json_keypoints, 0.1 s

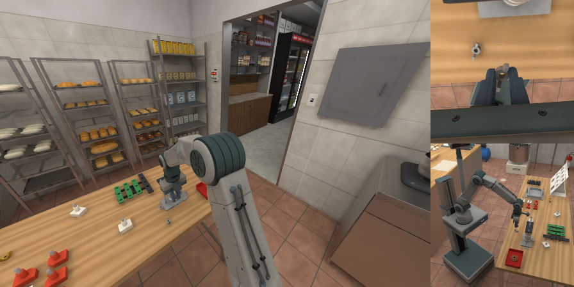R 543 173 138, 0 1 -100, 45 -89 -1, 17. Base. Camera 11 125 697, 85 -24 -47, -27 -96 0
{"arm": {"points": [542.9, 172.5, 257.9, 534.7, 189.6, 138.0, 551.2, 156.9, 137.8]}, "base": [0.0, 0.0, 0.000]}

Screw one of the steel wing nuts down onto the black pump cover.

{"arm": {"points": [545.0, 172.1, 308.7, 539.7, 182.0, 188.8, 548.5, 164.1, 188.6]}}
